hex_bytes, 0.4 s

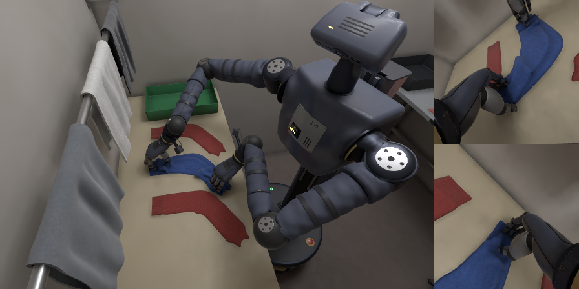R -248 814 571, 0 100 -1, -94 0 -35, 38, tips 15 23 125, 21 74 127, 4 76 126, -14 75 124, -29 75 112. L 26 814 499, 0 100 0, 92 0 38, 53, tips 15 -15 127, 21 -82 129, 5 -83 128, -15 -85 125, -31 -86 110. Base. Camera 1636, 0 76 65, 100 0 0

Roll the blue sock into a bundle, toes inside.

80086D8008008008005788038038018058267FA8008008008188117EF8068547EF80080080080080080012B80380A8008077CA7F58037E17F98167C17EA8097CB7E3800800800
